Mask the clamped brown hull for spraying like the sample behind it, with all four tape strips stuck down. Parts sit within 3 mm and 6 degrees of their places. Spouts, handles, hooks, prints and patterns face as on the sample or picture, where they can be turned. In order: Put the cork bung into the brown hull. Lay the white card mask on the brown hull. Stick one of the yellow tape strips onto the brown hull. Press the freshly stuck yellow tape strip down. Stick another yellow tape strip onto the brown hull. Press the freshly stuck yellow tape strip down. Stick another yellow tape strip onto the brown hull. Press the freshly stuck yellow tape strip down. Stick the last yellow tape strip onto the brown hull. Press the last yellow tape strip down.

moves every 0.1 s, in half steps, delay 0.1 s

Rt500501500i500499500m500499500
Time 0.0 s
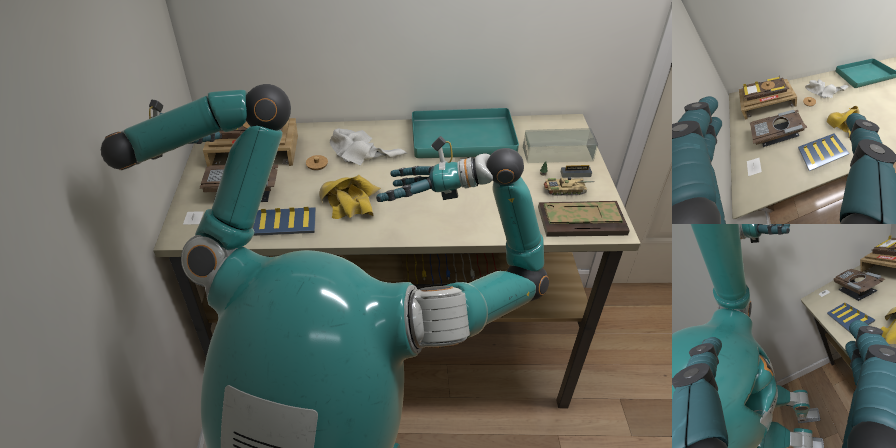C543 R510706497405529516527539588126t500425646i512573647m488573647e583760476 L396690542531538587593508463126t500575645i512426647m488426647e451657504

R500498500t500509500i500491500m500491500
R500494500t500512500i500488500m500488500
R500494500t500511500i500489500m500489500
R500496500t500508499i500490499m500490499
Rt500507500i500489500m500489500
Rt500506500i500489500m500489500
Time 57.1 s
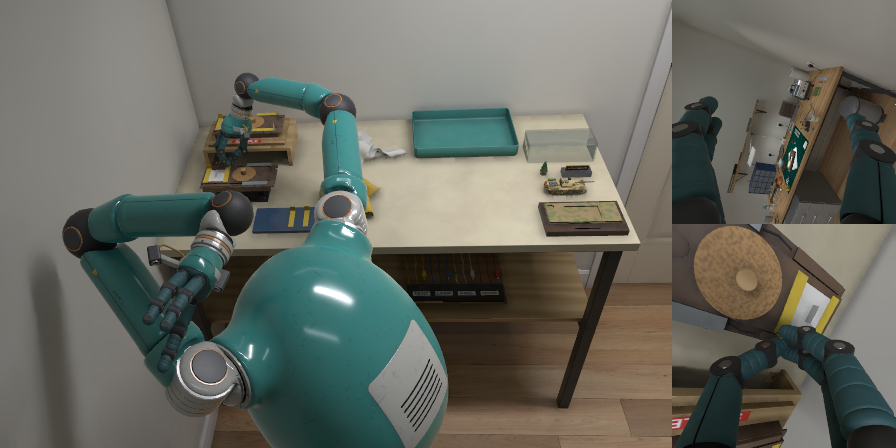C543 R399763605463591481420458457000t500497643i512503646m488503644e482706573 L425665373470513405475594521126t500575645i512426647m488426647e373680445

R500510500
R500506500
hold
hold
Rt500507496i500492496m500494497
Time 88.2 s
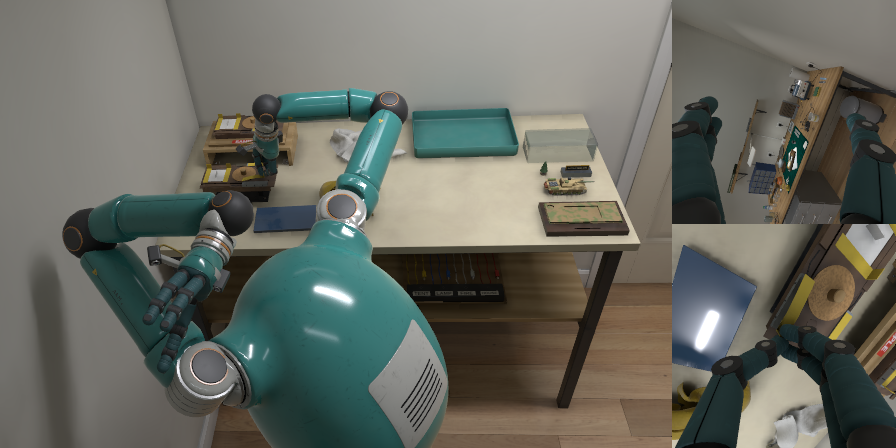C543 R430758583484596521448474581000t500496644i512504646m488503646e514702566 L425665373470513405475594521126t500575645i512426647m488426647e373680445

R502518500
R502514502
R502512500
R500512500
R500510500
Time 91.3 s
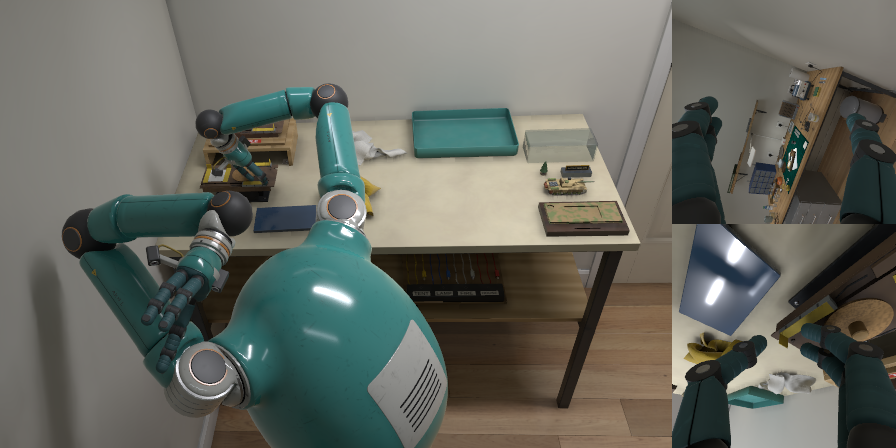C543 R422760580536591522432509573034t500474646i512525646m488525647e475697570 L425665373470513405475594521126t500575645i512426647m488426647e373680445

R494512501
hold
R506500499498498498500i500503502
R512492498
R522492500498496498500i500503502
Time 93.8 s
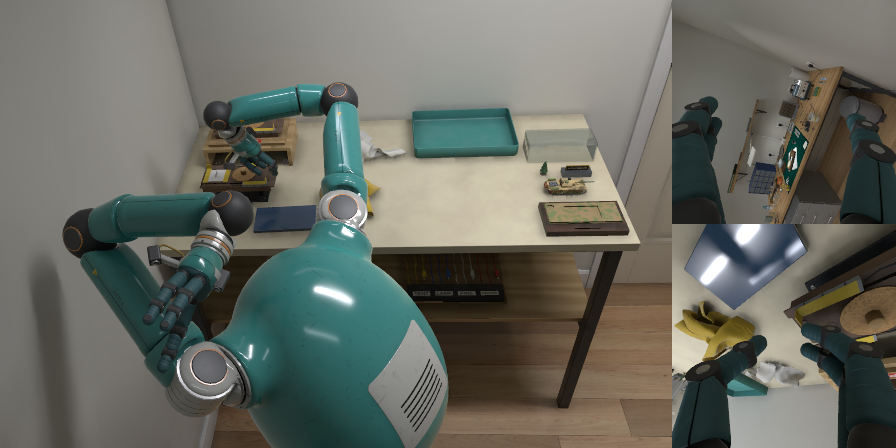C543 R430752581537590522421518558034t500474646i512525647m488525647e484696570 L425665373470513405475594521126t500575645i512426647m488426647e373680445

hold
hold
hold
R500476498500500502500t500492500i500508500m500508500
R501450492501504504500t500487500i500513500m500513500
R505436471499512516500
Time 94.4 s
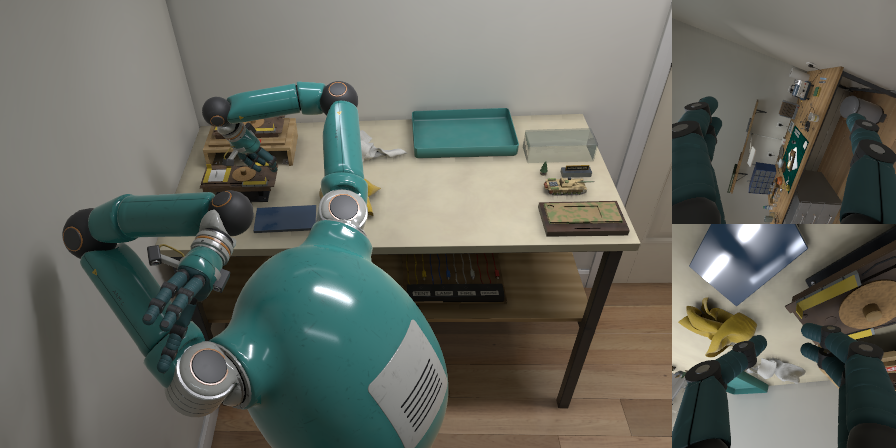C543 R430747581537590522421518558041t500470646i512529647m488528647e484694570 L425665373470513405475594521126t500575645i512426647m488426647e373680445

R511438447499522527500i500507500
R514450432498530535500
R513464424495534538500
R512472423491534538500
R513474424491534538500
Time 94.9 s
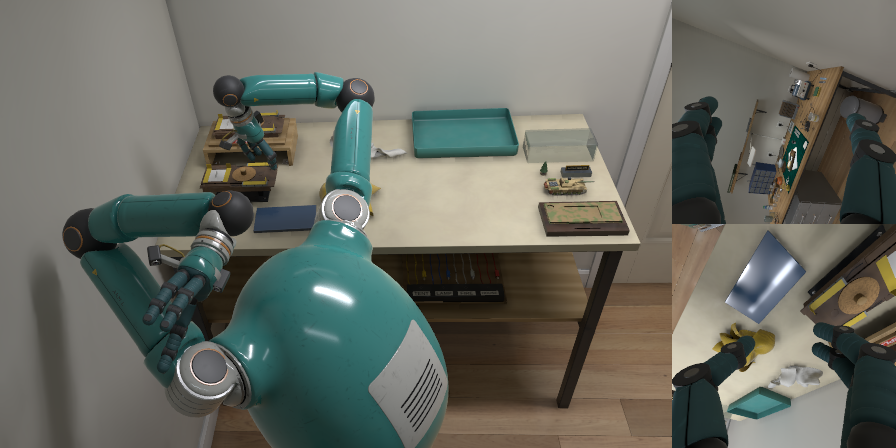C543 R432734565514598515435498576059t500461646i512538647m488537647e498694568 L425665373470513405475594521126t500575645i512426647m488426647e373680445

R512478435490532532500
R509484448490524524500
R505492471492514514500
hold
R500500500
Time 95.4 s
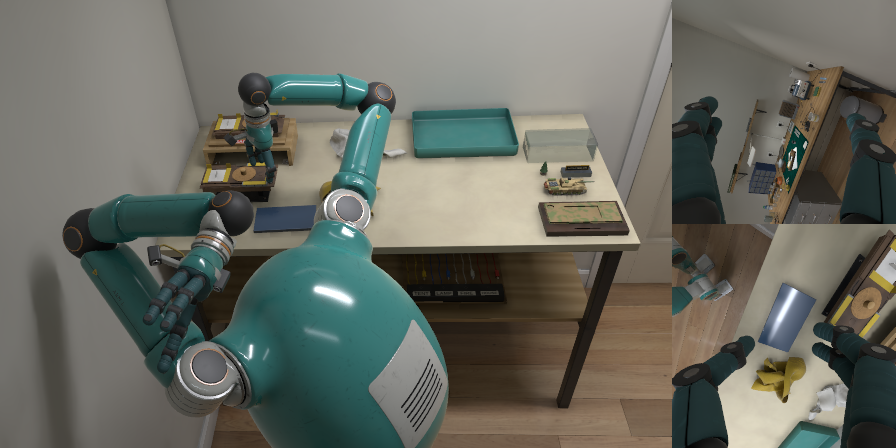C543 R434730551493600507455490589060t500461646i512538647m488537647e507696566 L425665373470513405475594521126t500575645i512426647m488426647e373680445

hold
hold
hold
hold
hold
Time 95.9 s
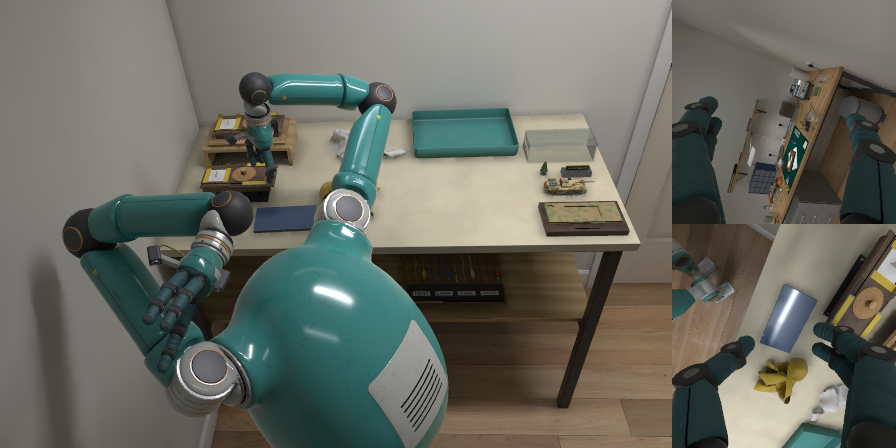C543 R434730551494600507454491589060t500461646i512538647m488537647e506696566 L425665373470513405475594521126t500575645i512426647m488426647e373680445

hold
hold
hold
hold
hold
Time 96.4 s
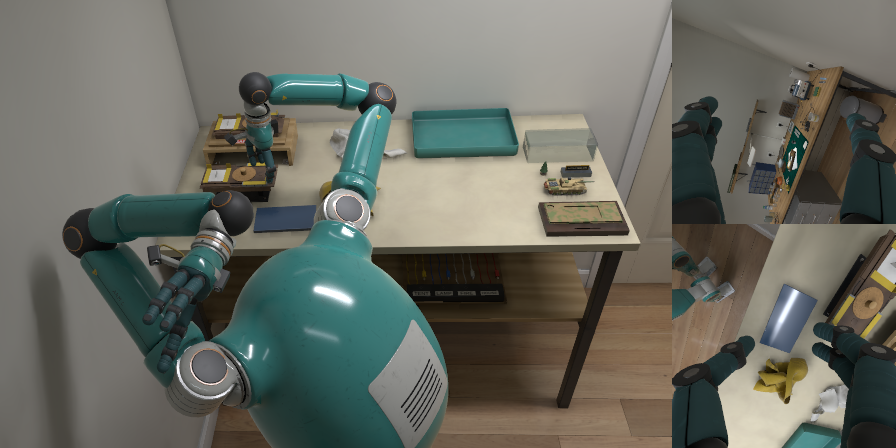C543 R434730551494600507454491589060t500461646i512538647m488537647e506696566 L425665373470513405475594521126t500575645i512426647m488426647e373680445

done
